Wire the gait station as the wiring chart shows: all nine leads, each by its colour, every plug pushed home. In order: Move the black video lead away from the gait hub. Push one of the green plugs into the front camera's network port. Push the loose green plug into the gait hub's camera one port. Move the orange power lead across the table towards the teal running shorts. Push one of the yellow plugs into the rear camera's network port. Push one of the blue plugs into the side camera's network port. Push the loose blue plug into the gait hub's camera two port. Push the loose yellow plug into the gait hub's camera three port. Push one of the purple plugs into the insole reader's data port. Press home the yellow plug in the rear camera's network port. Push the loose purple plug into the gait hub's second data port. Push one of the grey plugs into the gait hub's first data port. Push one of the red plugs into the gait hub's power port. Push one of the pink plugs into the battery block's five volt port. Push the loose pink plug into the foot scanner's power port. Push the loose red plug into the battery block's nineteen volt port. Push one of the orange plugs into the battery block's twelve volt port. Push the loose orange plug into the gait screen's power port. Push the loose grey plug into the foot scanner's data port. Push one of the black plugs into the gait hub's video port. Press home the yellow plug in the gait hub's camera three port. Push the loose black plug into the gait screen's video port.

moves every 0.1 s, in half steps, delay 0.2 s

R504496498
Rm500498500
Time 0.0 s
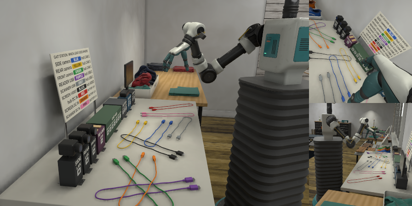C517 R533544559500600500405500469096t515488623i521606624m504606625r487607622l472604602e584556608

Ri498500500m500481499r500489501l500498501
Ri496500500m500456485r500458494l502476507
Ri495500500m502444462r502436467l506446496
Ri496500500m502457456r503447447l507438468
Rm502480467r502475452l504460454
Rm501495486
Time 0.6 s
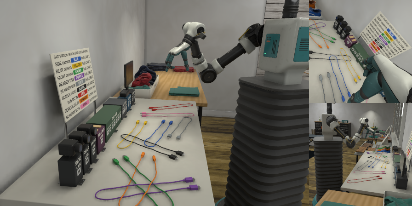C517 R533544559500600500405500469077t515488623i517605624m505554601r488552605l476565606e584556608

Rm500499493l501500485
Rm500500495r500500498l501500497
R501502498l501500498
R501512498e501512507
R503526499l500500498e499528506
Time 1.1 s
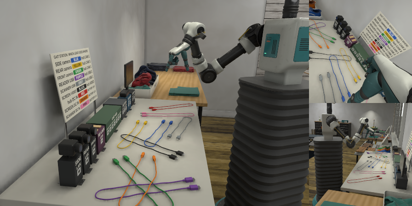C517 R533544559500600500405500469072t515488623i515605624m506543574r490540567l479539563e584556608

R503540499l500500498e497542505
R501546498e499548506
R501548498e501548507
R504546498e501546507
R504542498e498544508
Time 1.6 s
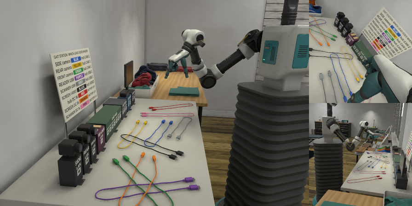C517 R533556559500600500405500469072t515488623i515605624m506543574r490540567l478539560e585567609

R503538499e495542509
R501536498e493540508
R501538498e493542508
R503540499e494542510
R503544499e496544511
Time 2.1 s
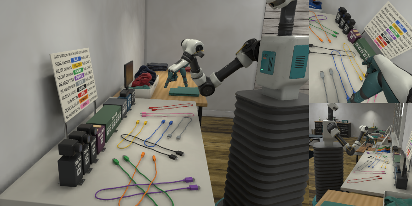C517 R533566559500600500405500469072t515488623i515605624m506543574r490540567l478539560e584576610

R501548498501500498500e498546508
R499552497e499546506
R499550497500500496500e495544504
R501538498e487540502
R501518498e490522501
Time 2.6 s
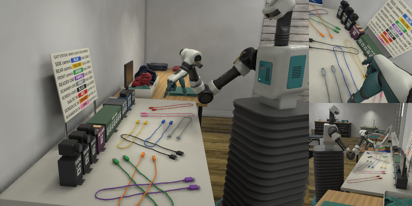C517 R532581559502600500405502469072t515488623i515605624m506543574r490540567l478539560e583591610

hold
hold
hold
hold
R499498495498500499500t500501501i500498501
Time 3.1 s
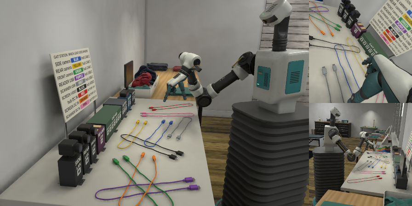C517 R532584559503600500405503469072t515488623i515605624m506543574r490540567l478539560e581594610

R493488475481504501500t500512501i500484499
R487474454462510502500i500484500
R484464443449514501500t500514501
R483456437441516499500i500489487
R482442435431516493500t500503498i501488484
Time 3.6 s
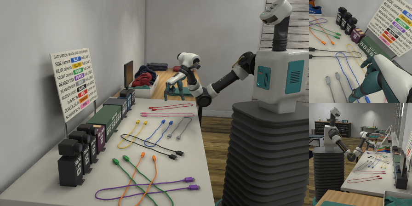C517 R529579550502597477403496475051t515501626i515589624m506543574r490540567l478539560e581594610

R485428434423516486500t500506493i501490485
R486412439415518479500t500510486i501491493
R487400446409518474500t501511483i501490498
R487396463408514468500t501510487i501488500
R486396476411512466500t501510494i501493501
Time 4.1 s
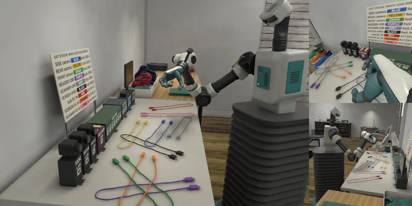C517 R525558532506558419400500493029t516513613i517572607m506543574r490540567l478539560e580592610

R484398491416508461500t501511498i501495500
R485402503419506461500t501511500i500497500
R481406517420502459500
R477408528420500459500t500502500
R472412541419498456500t500501498i501493497m500500499r500501498l501500498
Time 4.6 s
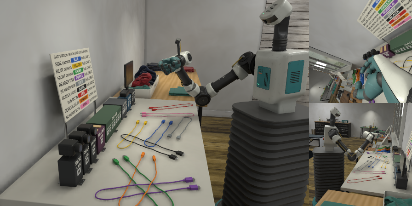C517 R520529530507483402405530488010t517528607i518563608m506543574r490540567l478539560e579592611

R470418549420496454500t500500499i500499500m500500501r500500499l501500499
R465424561418492453500t500504498i501495498m500501500r500500499
R460432569417490455500t501512496i502491496m500500498r500500498l500501498
R455442578417490455500t500501501i500502501m500500501r500500501l500500501
R454452584417488455500i499505502m500500501l500500501
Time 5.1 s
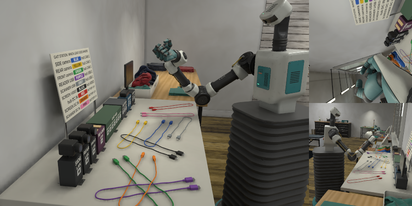C517 R511508544492427433422547458006t517531605i518560607m506543574r490540565l479539559e579591611

R449462593417490460500
R445472604417496464500
R441486620427518479500
R442496635439540490500
R449512641442548492500
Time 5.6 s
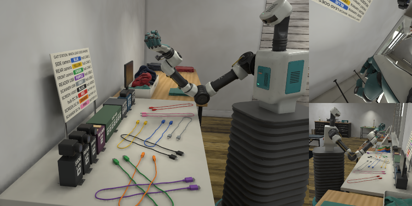C517 R495497571463407496441526424007t517531606i518562608m506544574r490540566l479539560e578590612

R462522639438542492500
R469536627429522492500
R473548611419504493500
R474560602411496495500
R478570596409494499500
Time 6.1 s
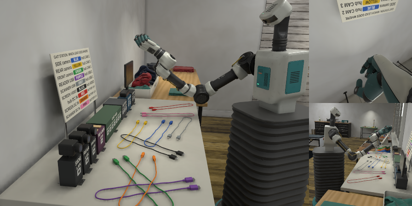C517 R482504610462428558421492439007t517531606i518562608m506544574r490540566l479539560e578589612

R480584592404498503500
R485596591400502505500
R491600580404506507500
R498602568410512509500
R504608558411518511500
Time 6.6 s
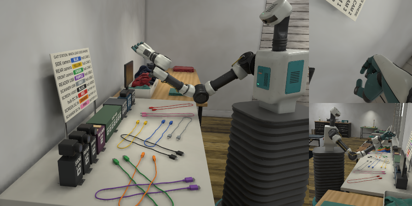C517 R476529637460496592424446464007t517531606i518562608m506544574r490540566l479539560e577589612

R510614552410524513500
R517616542410532513500
R526616535412538512500
R533616523420544512500
R539612516425550510500
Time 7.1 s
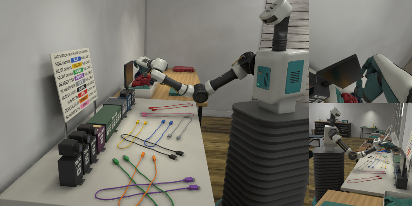C517 R478562650474564573431435532007t517531606i518562608m506544574r490540566l479539560e577588612

R545606505429556508500
R553600500434562506500
R560592493441566503500
R563582487448566498500
R559564485459560495500
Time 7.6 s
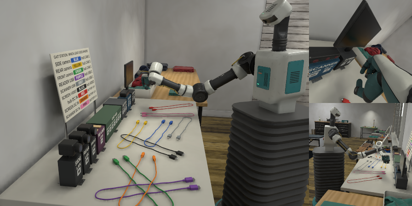C517 R490593652491596527467472590007t517531606i518562608m506544574r490540566l479539560e576587613

R550546485472548493500
R531522490485530494500
R512504495
hold
hold
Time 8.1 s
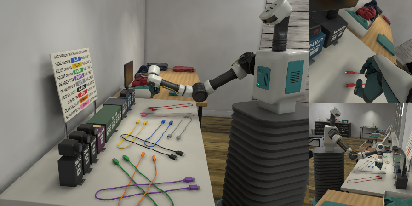C517 R502607648500600501508499600007t517531606i518562608m506544574r490540566l479539560e576587613

R503496499
hold
hold
R505494499499500502500
hold
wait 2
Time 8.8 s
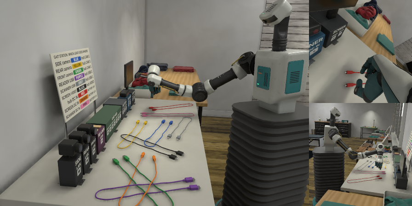C517 R502607648500600500508500600007t517531606i518562608m506544574r490540566l479539560e576586613

R503498499
R503500499
R503502499
R503502499
hold
R502498497
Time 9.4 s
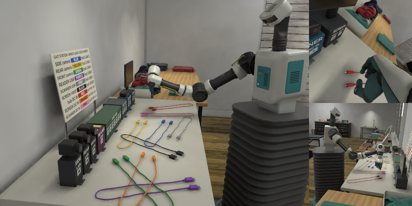C517 R502608648500600500508500600007t517531606i518562608m506544574r490540566l479539560e576587613

hold
hold
hold
B499498506
B498495516
B496492528
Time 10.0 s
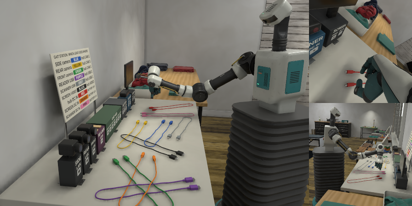C517 R502608648500600500508500600007t517531606i518562608m506544574r490540566l479539560e576587613

B495489539
B493486550
B492483560
B492480567
B491479572
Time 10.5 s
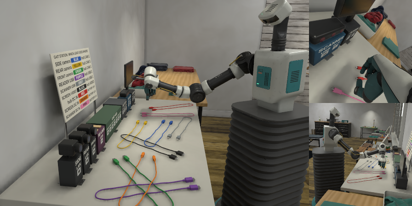C517 R492608634500600500496500600007t517531606i518562608m506544574r490540566l479539560e570587609

B490478577
B490477579
B490476581
B491477579
R502496501 B491478575
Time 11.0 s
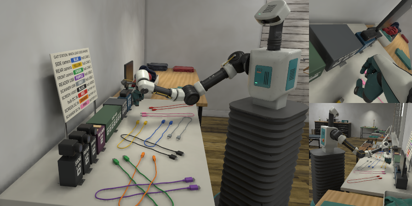C517 R474608594500600500467500594007t517531606i518562608m506544574r490540566l479539560e555587591

B491479571
B492481565
B493484556
B494487547
B495490537
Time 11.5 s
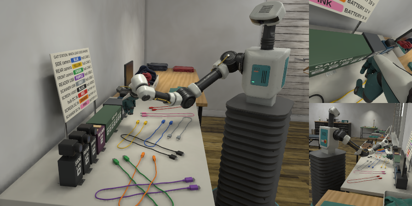C517 R469608557500600500444500583007t517531606i518562608m506544574r490540566l479539560e548587575

B496493525
B498496513
hold
hold
R503500499 B500500500
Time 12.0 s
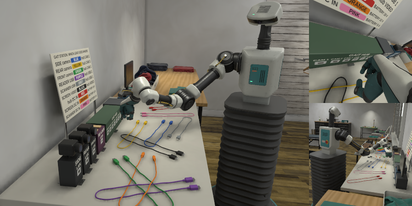C517 R469608542500600500436500577007t517531606i518562608m506544574r490540566l479539560e547587569

R507522495
R510546490500498500500
R509552492
R506540497500498500500
R503520502
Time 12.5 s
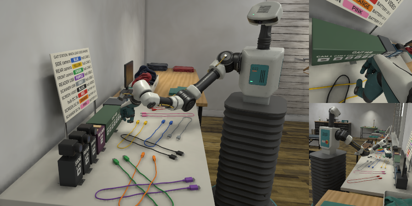C517 R470615540500600500435500576007t517531606i518562608m506544574r490540566l479539560e549590569

R503506502
hold
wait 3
R503494499
hold
hold
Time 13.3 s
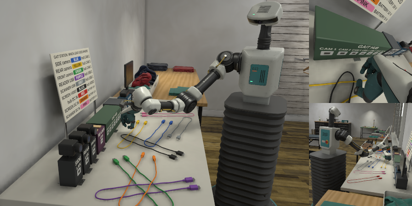C517 R471620540500600500434500576007t517531606i518562608m506544574r490540566l479539560e550591570

hold
R488506500
R472518500
R470528499
R477532501
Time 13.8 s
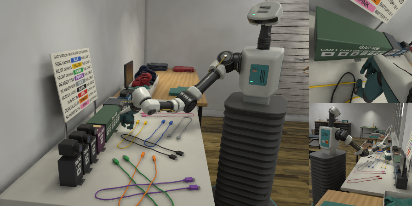C517 R469621540500600500434500576007t517531606i518562608m506544574r490540566l479539560e549590569

R488530500
R497526501
R502516501
R503506502
R503500502
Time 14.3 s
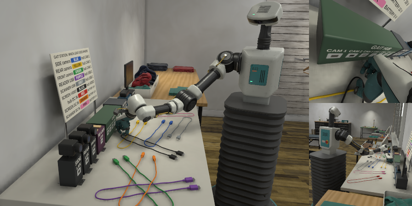C517 R464630540501600500434500576007t517531606i518562608m506544574r490540566l479539560e549587565

hold
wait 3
R502498501
R502500501
R504502500
R504502500
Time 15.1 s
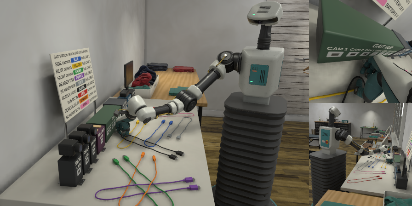C517 R464631540500600500434500576007t517531606i518562608m506544574r490540566l479539560e549587565

hold
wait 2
Rt500505500i500496501
hold
Ri500496501
Ri500495500
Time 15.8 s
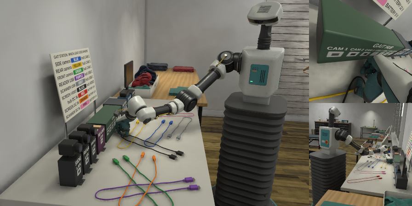C517 R464631540500600500435500576003t517534606i518560608m506543574r490540566l479539560e549587565

hold
Rt500497500i500495500
Ri500496501
R504500500i500496501
Ri500496500
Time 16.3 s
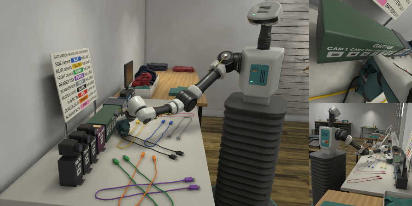C517 R464631540500600500435500576000t517535606i519555607m506543574r490540566l479539560e549587565

Rt500499500i500496500
R504502500i500496499
Ri500496499
Rt500502500i500499500
Rt501505499i501498499m500500498r500500498l500500498
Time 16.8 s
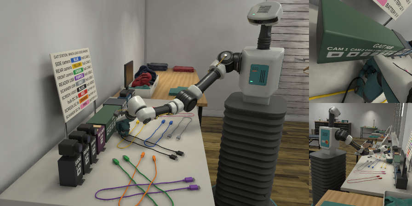C517 R464631540500600500435500576000t517533606i520549607m506543574r490540566l479539560e549587565

Rt501508497i501496497m500500497r500500497l501500497
Ri501495497m500500497
Rt500507497m500500497r500500497l501501497
Rm500500497r500500497
Rm500500497l500500498
Ri501494497m500500497r500500497l500500498
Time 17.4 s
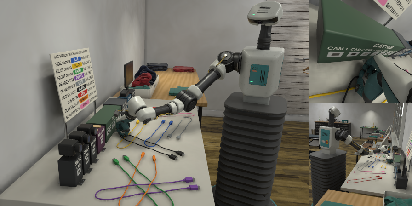C517 R464631540500600500434500576000t518535606i520549606m506544570r490540563l479540556e549587565

Rm500500497l500500498
Rm500500497r500501497l500501498
Rm500500497l500501498
R505486503499500502500m500500497r500501498l500501498
R505462503500498504500m500501498r500501498
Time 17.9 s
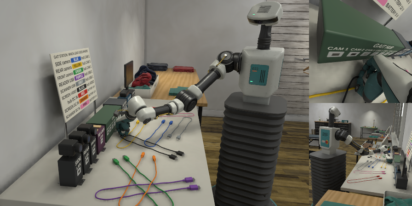C517 R464631540500600500434500576000t518535606i520549607m506544565r490541558l478541553e549587565

R503434502500498509500l500501499
R503418502502498513500m500501499r500501499
R505414503503496515500r500502499
R505414503503496515500t500507497
R503414502502496517500
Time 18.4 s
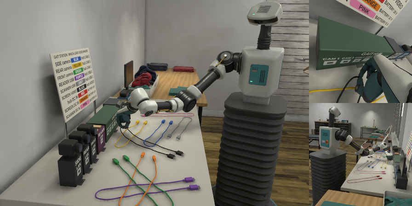C517 R464615540491600501433493574000t518535606i520549607m506545563r490542556l478542551e548589569

R503414502501494519500
R502414504499494518500r499500500
R502414504499494518500
R503414502498494520500
R505416503498494520500
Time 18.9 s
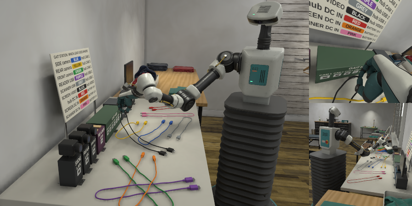C517 R463596541477597500432484571000t518536606i520549607m506545563r490543556l478542551e547588571

R503414502498494520500
R503416502498494520500
R504416500498494520500
R504414500498494520500
R502414501498492520500
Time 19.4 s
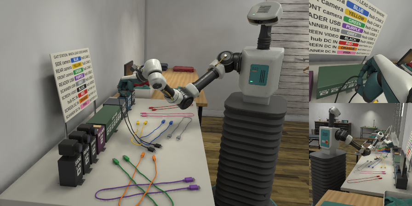C517 R463574541460592497432472568000t518536606i520549607m506545563r490543556l478542551e545586572

R503416502498492520500
R503416502496494519500
R504418500496494519500
R502414501495492520500
R503416502495490520500
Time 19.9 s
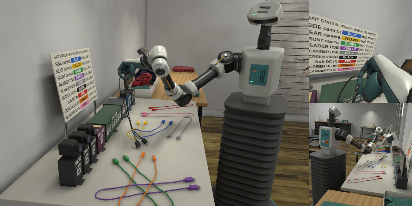C517 R463550541444582491434461564000t518536606i520549607m506545563r490543556l478542551e541580569

R503418502495492520500
R504426500496494519500
R503434499498496512500
R503446499500498509500
R502462501500498504500
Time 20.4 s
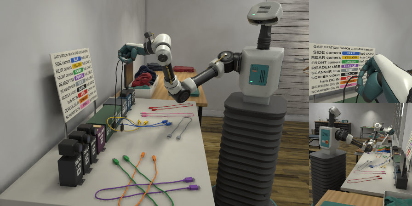C517 R462530541432572485436453561000t518536606i520549607m506545563r490543556l478542551e539574567

hold
R503492502
hold
hold
hold
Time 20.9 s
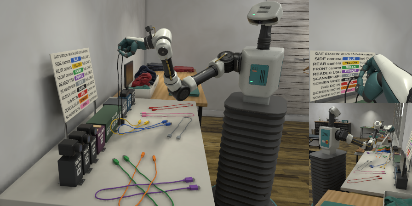C517 R462526541431571484436452561000t518536606i520549607m506545563r490543556l478542551e539572565

hold
hold
hold
hold
hold
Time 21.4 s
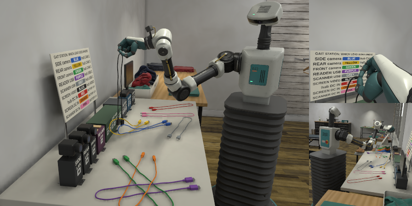C517 R462526541431571484436452561000t518536606i520549607m506545563r490543556l478542551e539572565

hold
hold
hold
R503494499507488492500
R503494499514474483500
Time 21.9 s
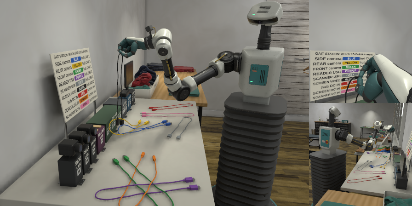C517 R462526541431571484436452561000t518536606i520549607m506545563r490543556l478542551e539572565

R503494499523462476500
R504494498526454475500
R505492496528444475500
R506494494529440477500
R504494493527436481500
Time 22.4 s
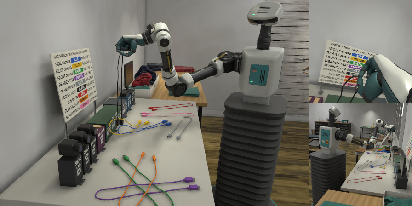C517 R463526539454586479412458524000t518536606i520549607m506545563r490543556l478542551e533565571

R504494493525432484500
R506494494523430488500
R506494494520430493500i501494496
R506494494517432498500
R506494494512436502500
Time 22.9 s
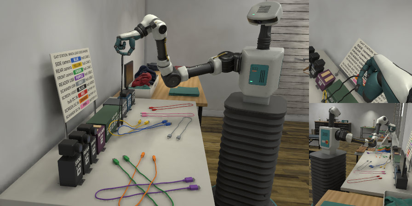C517 R464526538478596481413472460000t518536606i520549607m506545563r490543556l478542551e527556583

R503496495507446504500
R502494497502456504500
R504494498501474503500
hold
hold
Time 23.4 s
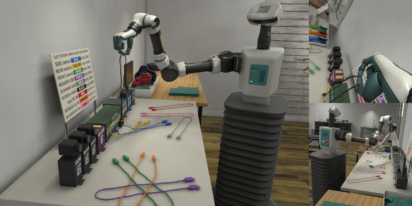C517 R465526536484597480440474425000t518536607i522549607m506545563r490543556l478542551e526550590

hold
hold
hold
R528496500501494494500
R553496500503490490500
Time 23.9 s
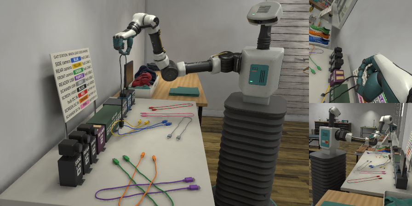C517 R465526536484597479440474424000t518536607i522549607m506545563r490543556l478542551e526550590

R564494500504488489500
R565494498502486488500
R565492498503486486500
R564494500503486486500
R564494497503486486500
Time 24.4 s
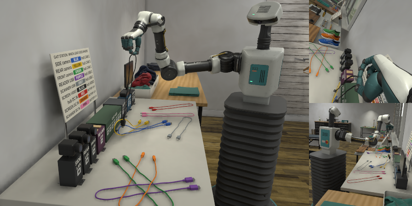C517 R480526536496598481446482418000t518536607i522549607m506545563r490543556l478542551e525550595

R564494497503486486500
R564494497503486486500
R564494500503486486500
R564494500503486486500
R560492500502488488500
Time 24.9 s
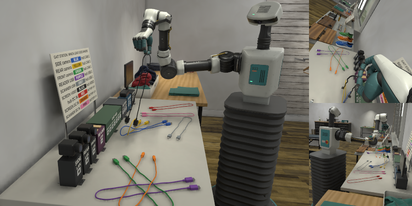C517 R495526535509598485454490412000t519536607i522549607m506545563r490543556l478542551e525549599

R538494498500492491500
hold
hold
hold
hold
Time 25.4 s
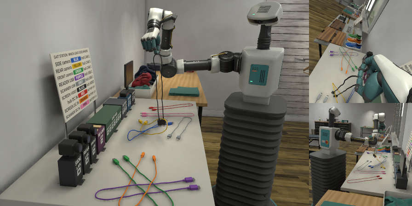C517 R505525535517598487460495408000t519536607i522549607m506545563r490543556l478542551e525547602

hold
hold
R504496500
hold
hold
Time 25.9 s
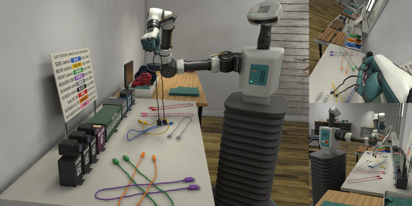C517 R505525535517598487460495408000t519536607i522549607m506545563r490543556l478542551e525547601

hold
hold
hold
hold
hold
